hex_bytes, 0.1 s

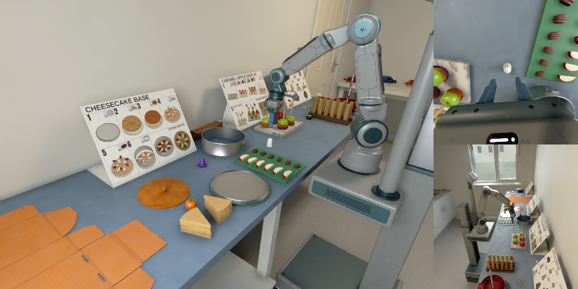R 277 429 1195, -2 100 1, -45 0 -89, 42. Base. Camera 544, 1 42 91, 100 -3 0

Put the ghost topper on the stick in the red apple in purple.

80A80A87D8088188199EA800800800
